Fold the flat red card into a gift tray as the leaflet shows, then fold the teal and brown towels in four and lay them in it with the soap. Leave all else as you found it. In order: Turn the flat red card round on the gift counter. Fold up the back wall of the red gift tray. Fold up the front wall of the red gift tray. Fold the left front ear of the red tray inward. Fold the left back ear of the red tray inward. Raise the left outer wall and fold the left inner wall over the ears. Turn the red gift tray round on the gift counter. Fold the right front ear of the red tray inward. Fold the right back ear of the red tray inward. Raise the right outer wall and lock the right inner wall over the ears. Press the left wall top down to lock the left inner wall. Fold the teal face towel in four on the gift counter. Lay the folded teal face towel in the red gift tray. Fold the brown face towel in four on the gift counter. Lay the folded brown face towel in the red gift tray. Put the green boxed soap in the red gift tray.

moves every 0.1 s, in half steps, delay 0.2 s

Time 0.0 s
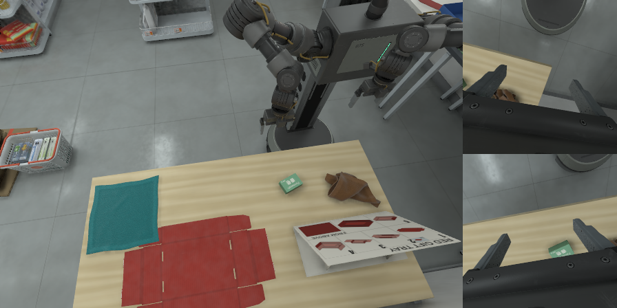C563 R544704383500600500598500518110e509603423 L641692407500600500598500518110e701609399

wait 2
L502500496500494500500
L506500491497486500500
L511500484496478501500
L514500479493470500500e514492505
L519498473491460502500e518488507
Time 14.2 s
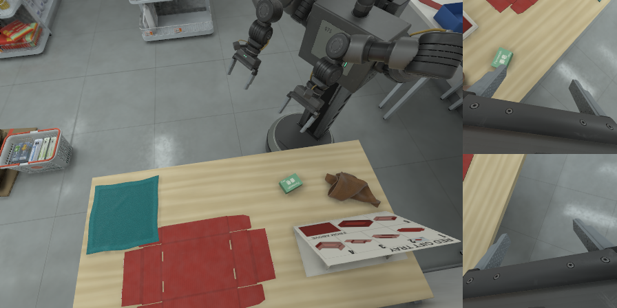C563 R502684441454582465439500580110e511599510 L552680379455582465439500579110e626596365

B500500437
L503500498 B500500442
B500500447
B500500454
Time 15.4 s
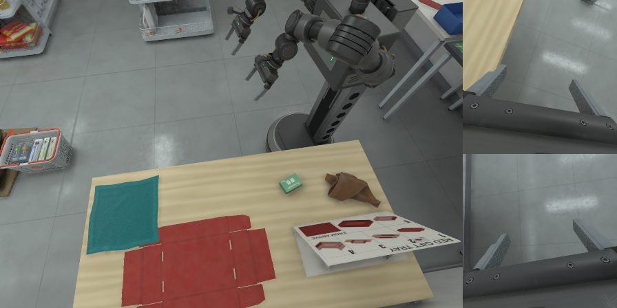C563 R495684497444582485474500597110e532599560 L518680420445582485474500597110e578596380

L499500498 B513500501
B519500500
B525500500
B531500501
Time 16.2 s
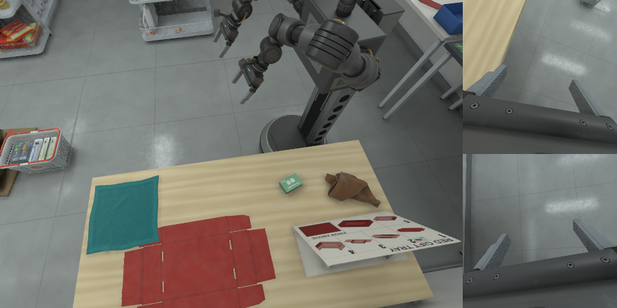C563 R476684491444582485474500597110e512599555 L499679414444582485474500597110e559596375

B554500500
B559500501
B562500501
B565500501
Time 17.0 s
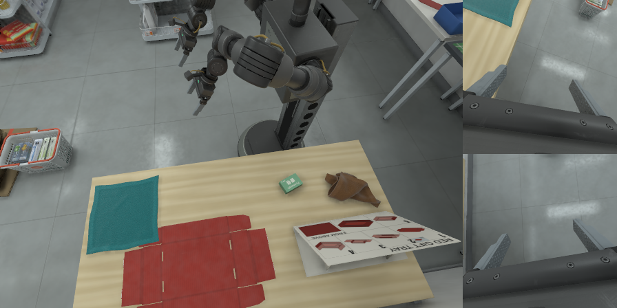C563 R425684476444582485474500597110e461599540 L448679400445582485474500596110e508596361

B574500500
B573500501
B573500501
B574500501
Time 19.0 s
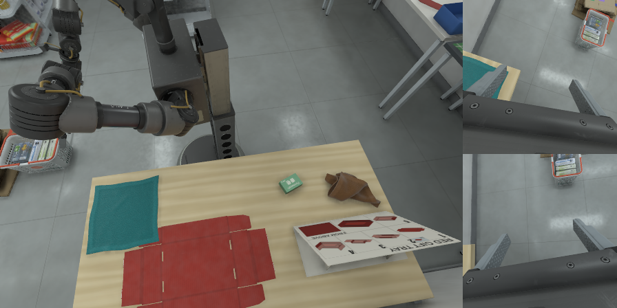C563 R306685442445582485473500596110e344599507 L330680366445582484473500596110e392596328

B503500501
B500500504
B499500511
B500500519
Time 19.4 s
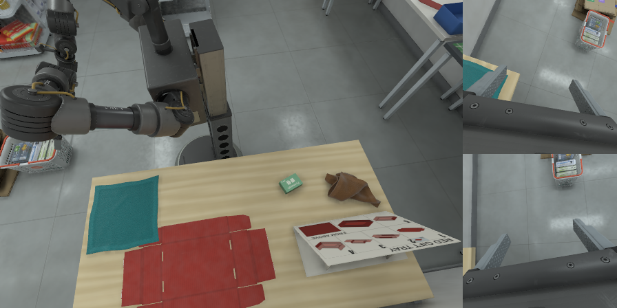C563 R303685441445582485473500596110e340599506 L328680365445582484473500596110e388596327

B500500527
R499502496 L499502496 B500500534
B500500541
R503498498 B500500547
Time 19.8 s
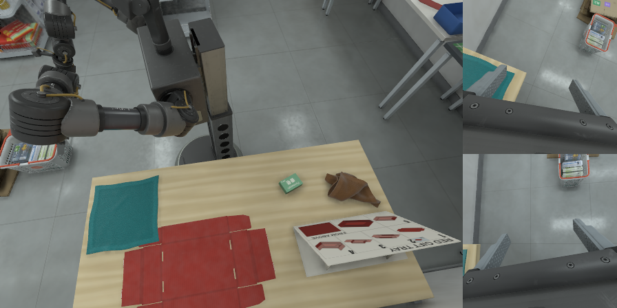C563 R303685432446582481467500594110e336599500 L332680358446582481467500594110e394596324

L502498499 B500500552
B500500557
B500500564
L502500499500498500500 B500500568
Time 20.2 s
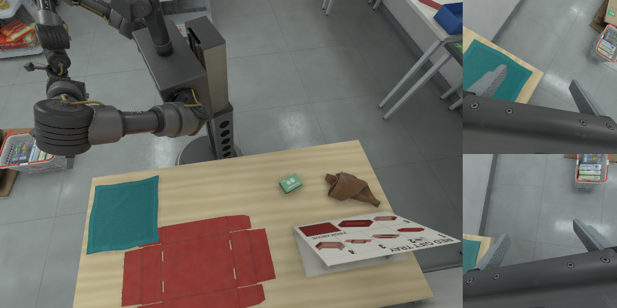C563 R305684411449582473453500589110e328599484 L345680341449582473453500588110e409596317

B500500571
R502500499 B500500576
B500500580
B500500581
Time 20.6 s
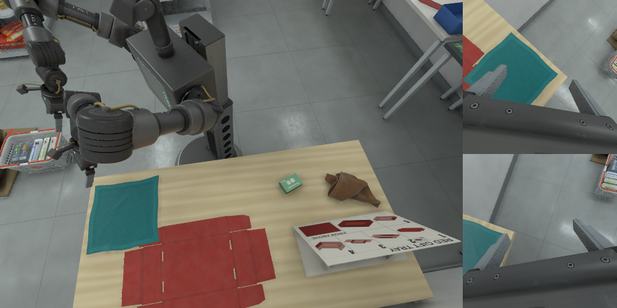C563 R313684381456582463436500577110e320599458 L367680322456582463435500576110e434596312

B500500583
L503500500 B500500583
B500500583
B500500583
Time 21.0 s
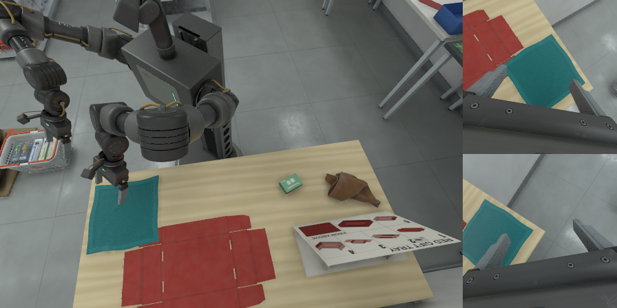C563 R333685345468582453417500556110e319599418 L401680303468582452417500555110e472596313

B500500582
B500500581
B500500579
B500500578
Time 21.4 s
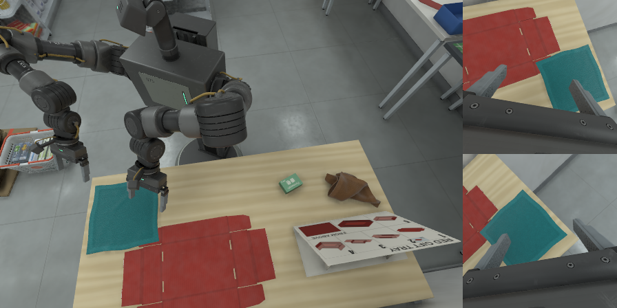C563 R355685322479582447407500537110e324599394 L430680296480582446407500536110e494596320

B500500573
B500500568
L498498501 B500500563
B500500560
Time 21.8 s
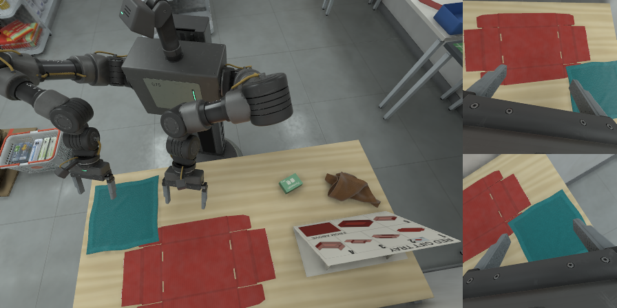C563 R383685304491582443401500515110e337599366 L462680296492582443401500514110e519596333

R498498501 B500500553
B500500548
L497500500 B500500540
B500500534
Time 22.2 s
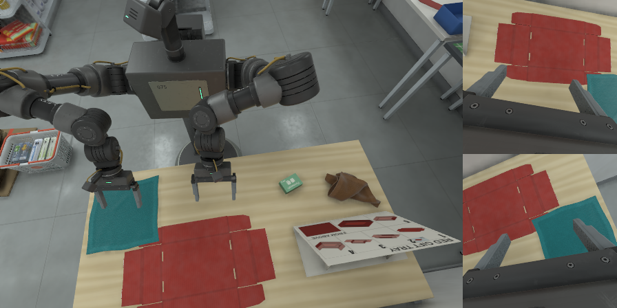C563 R406684295501582443400500497110e351599347 L486680300502582443400500496110e536596348

B500500527
R496500501 B500500521
B500500513
L497500500500502500500 B500500506
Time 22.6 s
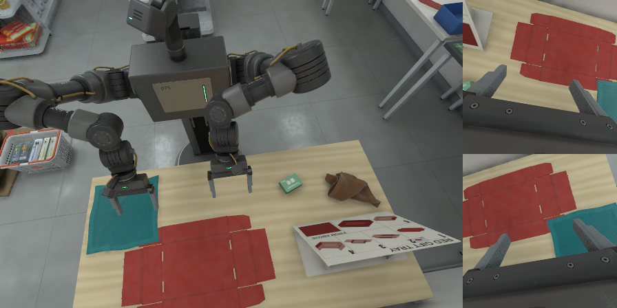C563 R420684291507582443401500487110e361599337 L498680304508582443401500486110e544596358

hold
hold
hold
hold
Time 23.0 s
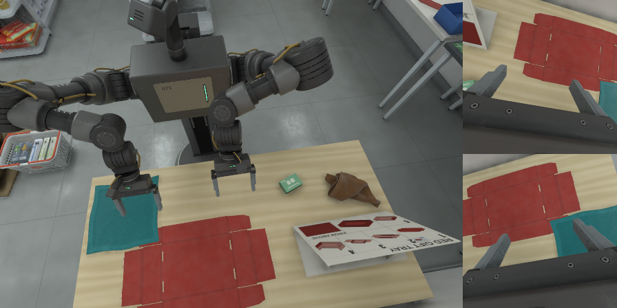C563 R422684291508582443401500486110e363599335 L500680305508582443401500485110e546596360

R502518496506500501460 L495520484500500500460
R504538492511500502460 L489540466500500500460
R506550488514500502460 L486552455500500500460
R506548485514500502460 L485552454500500500460
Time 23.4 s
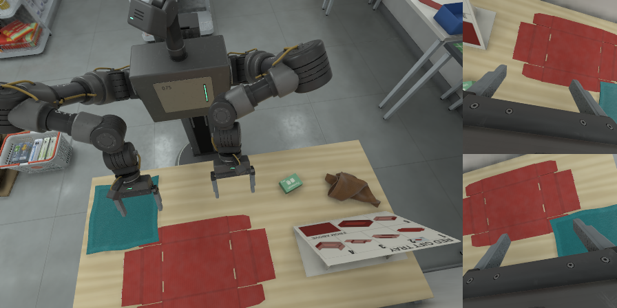C563 R422688290508584446401500486108e363602333 L499683302508582443401500485096e545599356

R507546490511500502460 L486550458500500500460
R507544492511500502460 L485546461499500498460
R507544492513500500460 L487546460499500498460
R504544489514500502460 L486550458500500500461
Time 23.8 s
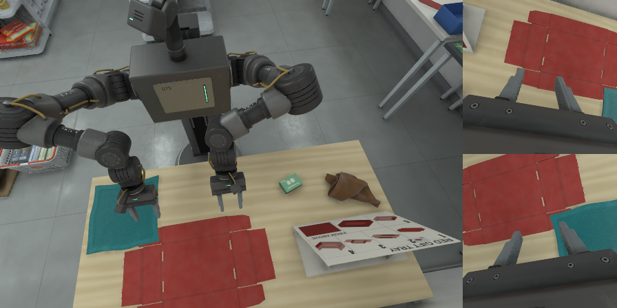C563 R423698288506589454401500486050e365609327 L496694293509582444401501485039e540608348

R504546489514500502464e515524483 L486550458500500500500e474538472
R507544490511500502500 L487550460
R507544492511500502500 L485548461
R506544491514500502500 L487548460
